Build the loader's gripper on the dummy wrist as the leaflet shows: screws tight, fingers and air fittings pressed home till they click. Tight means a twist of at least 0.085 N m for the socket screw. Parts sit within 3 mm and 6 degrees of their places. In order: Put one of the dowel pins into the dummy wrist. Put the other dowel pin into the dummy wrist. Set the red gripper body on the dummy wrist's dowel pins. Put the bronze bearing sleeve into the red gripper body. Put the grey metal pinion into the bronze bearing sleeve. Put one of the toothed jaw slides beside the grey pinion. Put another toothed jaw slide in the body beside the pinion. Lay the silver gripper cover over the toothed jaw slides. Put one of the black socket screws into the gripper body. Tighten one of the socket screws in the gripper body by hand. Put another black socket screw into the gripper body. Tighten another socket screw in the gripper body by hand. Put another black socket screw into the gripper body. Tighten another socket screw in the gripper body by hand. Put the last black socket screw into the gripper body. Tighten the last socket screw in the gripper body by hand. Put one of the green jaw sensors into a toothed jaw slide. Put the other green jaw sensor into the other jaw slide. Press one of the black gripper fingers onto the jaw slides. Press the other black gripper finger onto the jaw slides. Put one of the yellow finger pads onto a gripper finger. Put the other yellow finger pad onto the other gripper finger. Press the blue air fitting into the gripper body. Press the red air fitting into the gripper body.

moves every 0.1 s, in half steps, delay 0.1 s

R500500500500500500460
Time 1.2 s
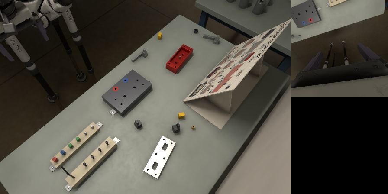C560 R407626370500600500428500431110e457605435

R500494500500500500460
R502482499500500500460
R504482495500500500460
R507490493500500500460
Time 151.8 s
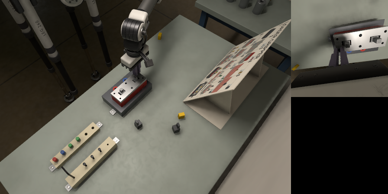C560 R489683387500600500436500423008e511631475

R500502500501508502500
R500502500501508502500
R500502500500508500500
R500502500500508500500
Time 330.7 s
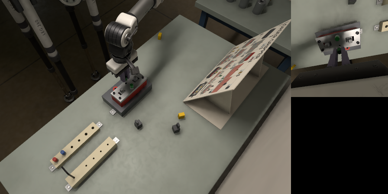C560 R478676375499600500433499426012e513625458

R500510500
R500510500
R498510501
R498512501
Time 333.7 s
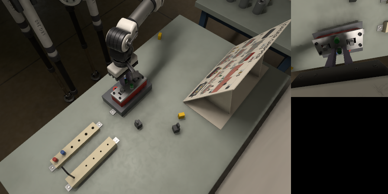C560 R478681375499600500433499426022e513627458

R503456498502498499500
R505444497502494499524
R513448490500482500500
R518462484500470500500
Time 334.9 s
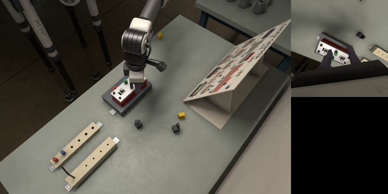C560 R493672361499600500511500401046e512618449

R543514464501432497500
R542514462499432498500
R545514463499432498500
R545516463499432498500
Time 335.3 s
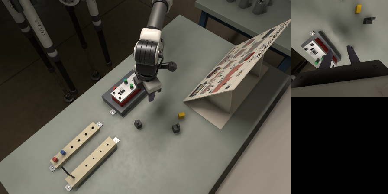C560 R501675355500600501551501414046e511618444

R543516464499432498500
R543514464499432498500
R543514464499432498500
R544514461499432498500
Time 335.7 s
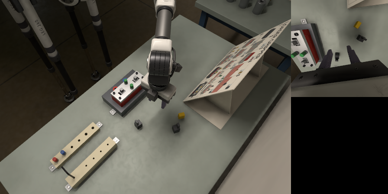C560 R510678348499600501585501447046e510619437

R543516464499432498500
R543514464499432498500
R542514465499434498500
R540512466499438498500
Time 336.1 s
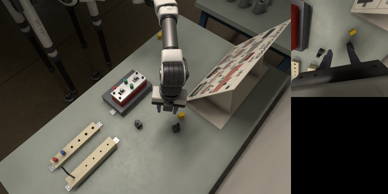C560 R520681339499600500600501498046e508621427

R533512470499446498500
R528508476499456498500
R520506483499468498500
R516504488500480500500
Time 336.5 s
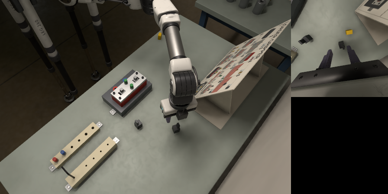C560 R525683334499600500595500530046e506622422

R507502493500490500500
hold
hold
R501500502
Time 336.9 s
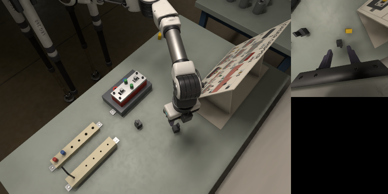C560 R527684332499600500592500540046e505622420

hold
hold
hold
R499512498500504500500
R501528497502510499500
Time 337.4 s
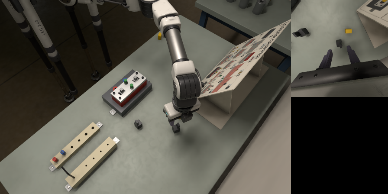C560 R528685332500600500592500539046e505623420

R500542496502514499500
R500546496500512500500
R499546498500508500500
R500542500
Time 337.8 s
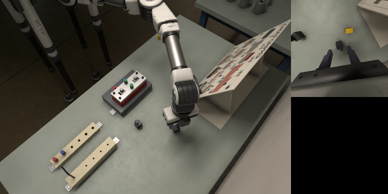C560 R528693332500600501595500532046e505627418

R500540500500502500500
R500540500
R500536500
R498530501
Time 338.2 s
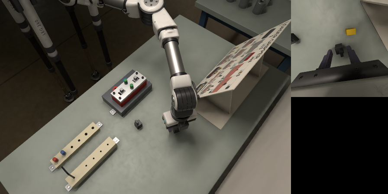C560 R528700332500600501595500531046e505630418

hold
R500504500
hold
R500500500500500500460
R500500500500500500460
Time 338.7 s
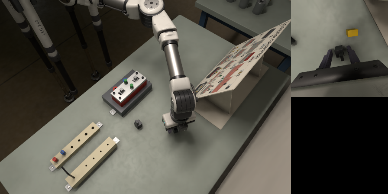C560 R528703332500600501595500531046e505632418

R500500500500500500460
R500500500500500500460
hold
hold
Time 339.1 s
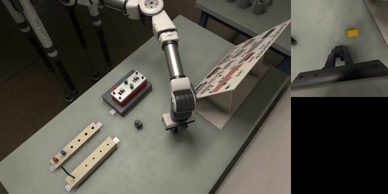C560 R528703332500600501595500531023e505632418

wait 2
R500486500500502500500
R499472503500504500500
R492464510500516500500
R484468519500530500500
R474472530500546500500
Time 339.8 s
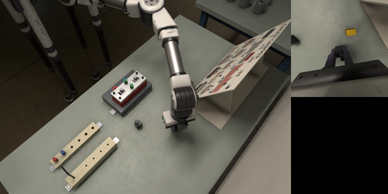C560 R527699332500600501596500527023e506630419

R469472538501558502500
R465472543501568502500
R463472544501570502500
R462470545501570502500e513488551
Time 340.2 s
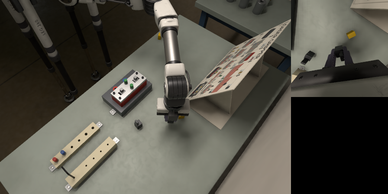C560 R520693341501600500598499482023e509625431

R462470545502570503500
R462472545502572503500
R462472545501572502500
R462470545501572502500
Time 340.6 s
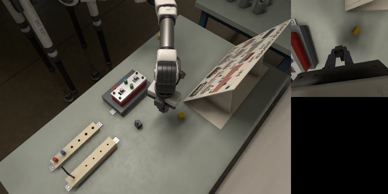C560 R513687350500600500578500437023e511622441

R462470545501570502500
R462472545501570502500
R462472545501570502500
R462470545501572502500
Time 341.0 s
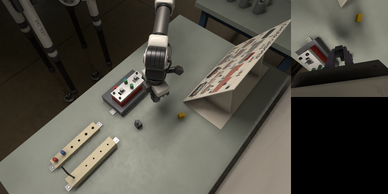C560 R505681359500600500538500408023e512619450

R462470545501572502500
R462470545501570502500
R463470544501570502500
R463470544501570502500
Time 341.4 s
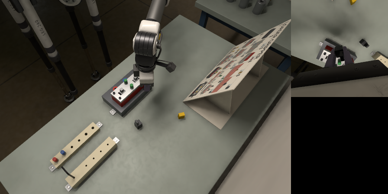C560 R497675368500600500490500401023e512617458

R462472542501568502500
R465476538501562502500
R472480534500554500500
R478492525500542500500
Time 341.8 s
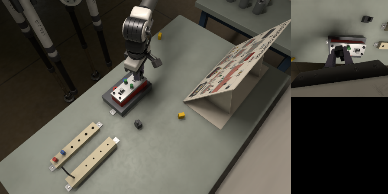C560 R491670375500600500451500413023e511617463

R485502518500530500500
R492516510501516502500
R496522505
R498518501
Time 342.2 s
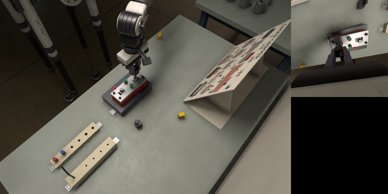C560 R488670379500600500432500427023e511618466

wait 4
R500500500
hold
hold
R500502500500502500500
R500506500
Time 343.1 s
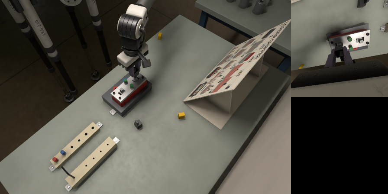C560 R487672380500600500432500427023e511619466

R500510500
R500512500
R500512500
R500512500
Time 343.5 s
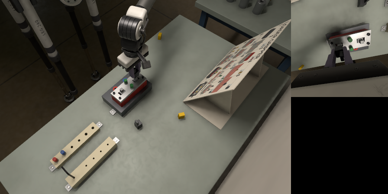C560 R487674379500600500431500427023e511620466

R500512500
R500512500
R500510500
R500510500
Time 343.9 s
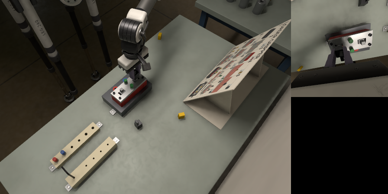C560 R487677379500600500431500427023e512621466

R500512500
R500512500
R500512500
R500510500500502500500
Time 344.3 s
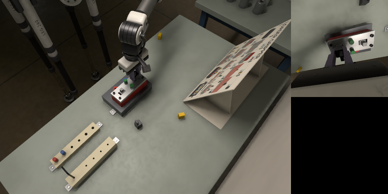C560 R487679379500600500431500427023e512622466

R500510500e502516499
R500510500e502516499
R500512500e501508502
R500514500
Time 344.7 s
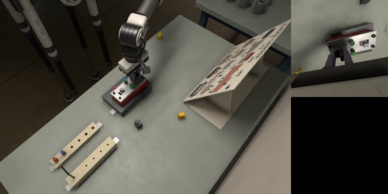C560 R487681379500600500431500428023e512625466

R500518500
R500522500
R498524501
hold
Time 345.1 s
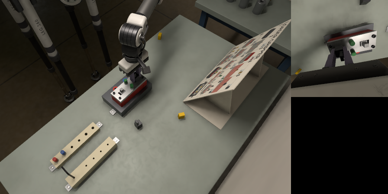C560 R488681379500600499431500428023e512625466

R500502500
hold
hold
hold
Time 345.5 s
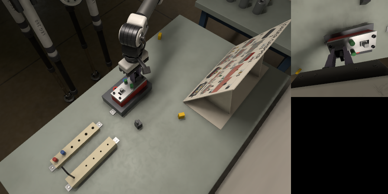C560 R488681379500600500431500428023e512624466

R500502500500500500500
hold
R498500501
R498496501
R498494501
hold
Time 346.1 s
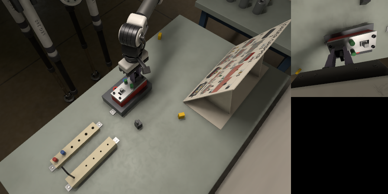C560 R488681379500600500431500428023e512624466

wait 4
R500498500500500500500
hold
hold
hold
R500500500
hold
hold
hold
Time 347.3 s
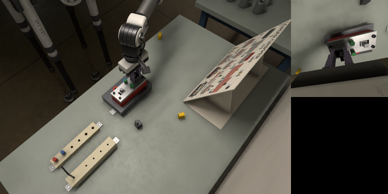C560 R488681379500600499431500428023e512624466

R500500500500500500510
hold
hold
hold
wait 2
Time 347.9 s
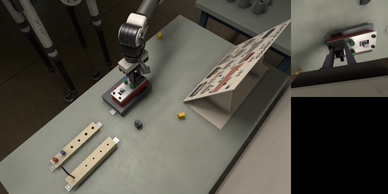C560 R488681379500600499431500428033e512624466

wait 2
R500482500
R500462500501500502500
R500444500501498502500
R502440499501496502500
R506446494500488500500
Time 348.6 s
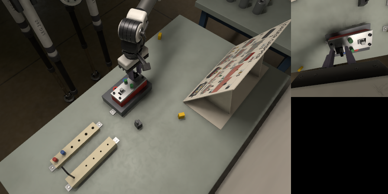C560 R487675379500600500431500427033e512621466

R512462488500476500513
R521484480502460499500
R526502474500446500500
R531512469500436500500
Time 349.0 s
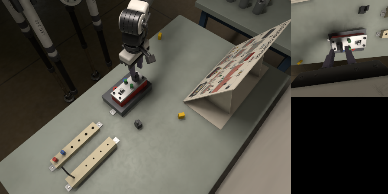C560 R490667377500600500444500417033e511616464

R531516469499432498500
R524514466499432498500
R520516467499432498500
R511514465500430500500
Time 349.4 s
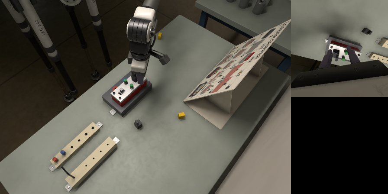C560 R495669371500600500486500401046e511615460

R505516466500430500500
R497514464499430498500
R493516466499432498500
R491514463499432498500
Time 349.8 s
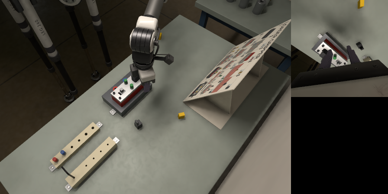C560 R497672364500600500534500406046e511613453

R492516465500430500500
R492514465500430500500
R491514466499430498500
R490514464499430498500
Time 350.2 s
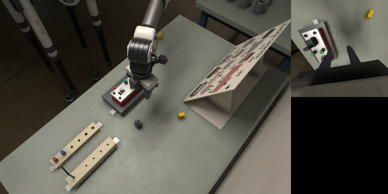C560 R495676356500600501578501437046e510612443

R490516464497430499500
R492516465498432501500
R491514466500432500500
R492514465499430498500
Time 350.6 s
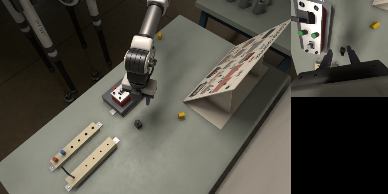C560 R493679349500600500598500481046e509612436

R490514464499430498500
R492514468499432498500
R492514468500436500500
R494512471499446498500
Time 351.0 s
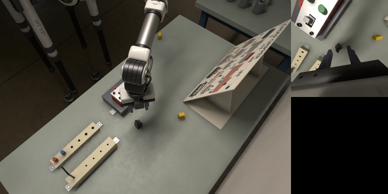C560 R491681343500600500597500523046e507612430

R495510477499456498500
R497506483499468498500
R498504489498478501500
R499502494498488501500
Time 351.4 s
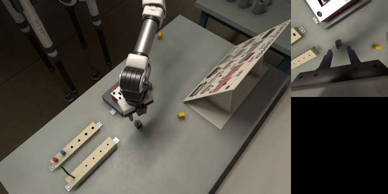C560 R490683338501600500585499553046e506612425

hold
hold
hold
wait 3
R500514500502498499500
